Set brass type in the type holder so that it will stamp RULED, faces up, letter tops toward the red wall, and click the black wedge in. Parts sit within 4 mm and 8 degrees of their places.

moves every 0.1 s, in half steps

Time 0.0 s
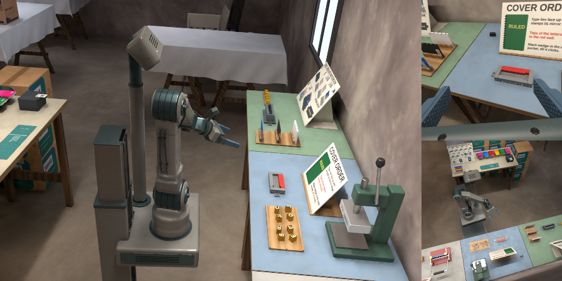C530 R538716635583546532533506406110e477639545

hold
R500496500
R500488500e500488500
R500474500e500472500
R500462500e500458502
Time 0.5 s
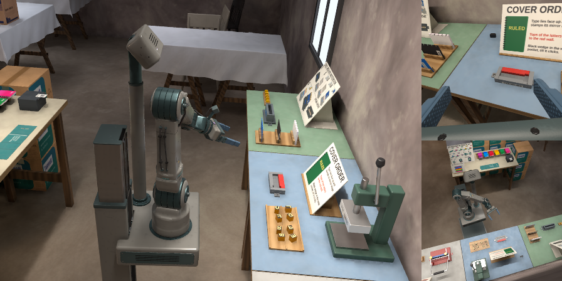C530 R538715635583546532533506406110e477636545

R500452500e500456498
R500444500e498456492
R500448500e498456494
R500450500e500456496
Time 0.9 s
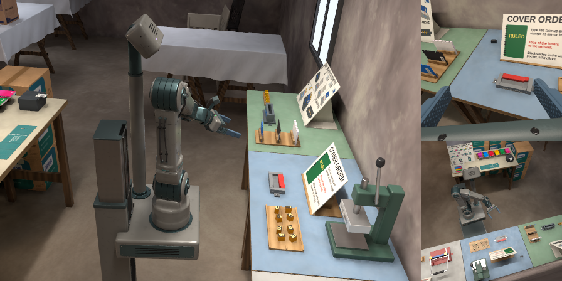C530 R538703635583546532533506406110e476628544

R500458500e500456500
R500456500e500456500
R500456498e500456500
R500454500e500454500
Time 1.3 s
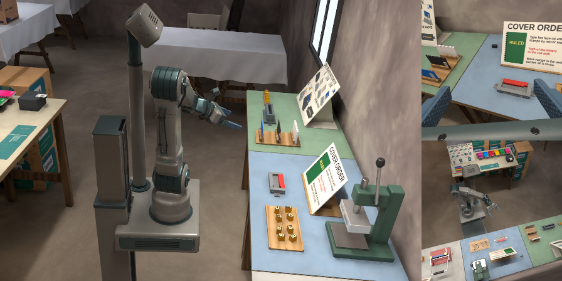C530 R538694635583546532533506406110e476619544

R500456500e500454502
R500458500e500454502
R500456500e500456500
R500456500e500456500
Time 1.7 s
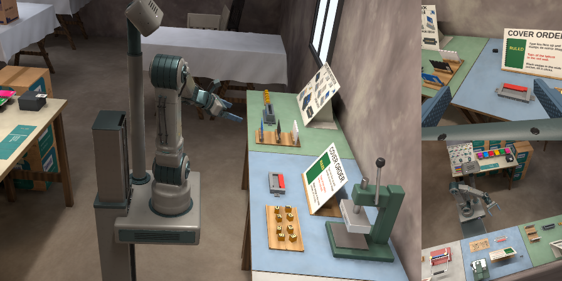C530 R538686635583546532533506406110e476610544

R500456500e500456500
R500458500e500456500
R500462500e502456504
R500472500e502456510
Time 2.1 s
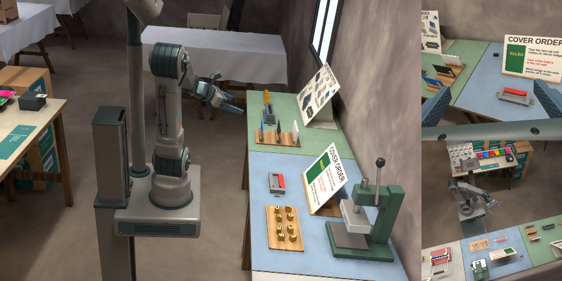C530 R538678635583546532533506406110e476601544

R500484500e502472508
hold
hold
hold
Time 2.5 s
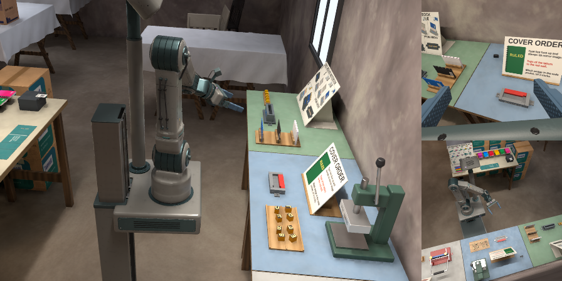C530 R538675635583546532533506406110e477597545

hold
hold
B500500501
B500500505
B500500512
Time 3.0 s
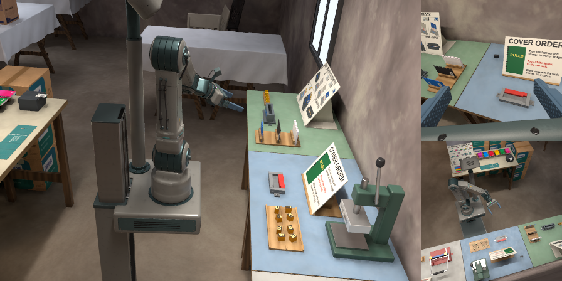C530 R537675636583546532533506406110e477597545

B500500521
B500500530
B500500538
B500500545
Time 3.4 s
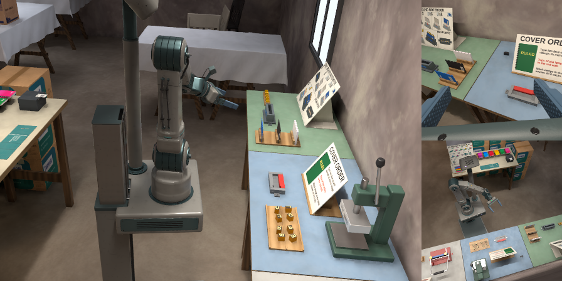C530 R532675641580546538540506408110e477597546

R498500500 B500500552
B500500558
B500500565
R500500502 B500500570
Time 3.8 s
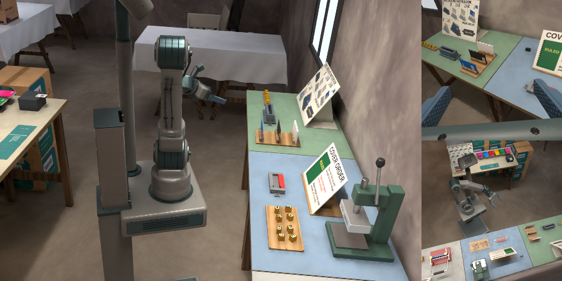C530 R515675651572546552556506417110e479597548

B500500575
B500500579
B500500584
B500500587
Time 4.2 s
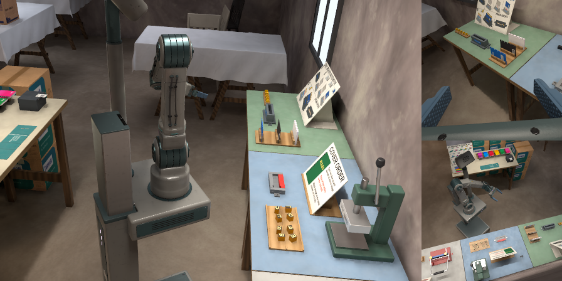C530 R493675661559546566573506432110e480597552

B500500590
B500500591
B500500592
B500500592
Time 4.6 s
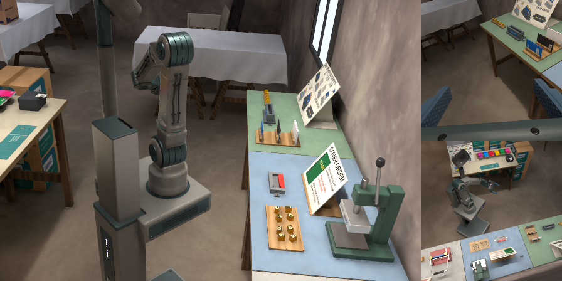C530 R466675665540546579587506452110e481597557

B500500591
B500500590
B500500587
B500500585
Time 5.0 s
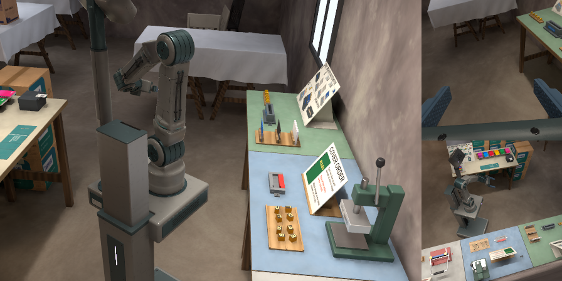C530 R439675662520546586597506475110e480597561

B500500581
B500500577
B500500571
B500500565
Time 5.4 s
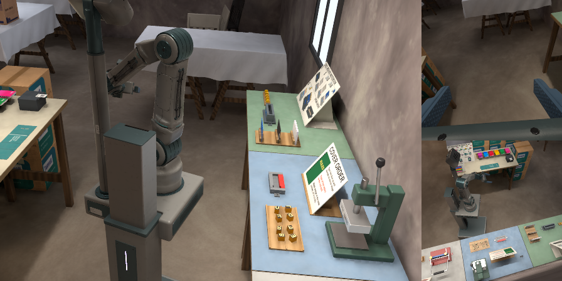C530 R418675655501546589600506495110e479597564

B500500559
B500500552
R502500499 B500500546
B500500538
